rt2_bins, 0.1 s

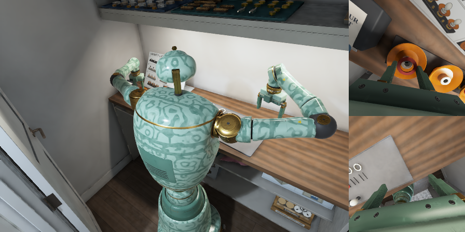R 370 -335 1087, -2 0 -100, -39 -92 1, 110. L 460 642 935, 0 -1 -100, 33 -94 1, 51. Base. Camera -541 -443 1772, 62 48 -63, 54 -83 -10

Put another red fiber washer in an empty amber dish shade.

0 128 128 128 128 128 128 0 128 128 125 128 128 128 148 128 128 128
